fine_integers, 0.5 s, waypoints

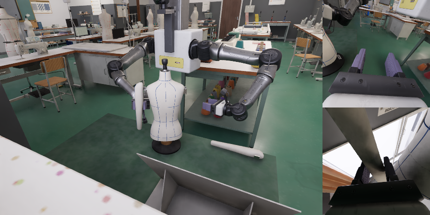R 601 162 246, 75 59 31, -61 79 -3, 37. L 298 388 192, -9 -99 -6, -100 9 0, 52. Base. Camera 1167 736 647, -70 -54 -46, -60 80 -3
60126,16234,24580,-4396,11978,5488,3735,29770,38838,19230,11826,-12963,11212,5166,0,0,0

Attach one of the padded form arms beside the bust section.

60109,16252,23245,-4413,11971,5482,42,29768,38853,19236,11827,-12963,11211,5166,0,-5,0
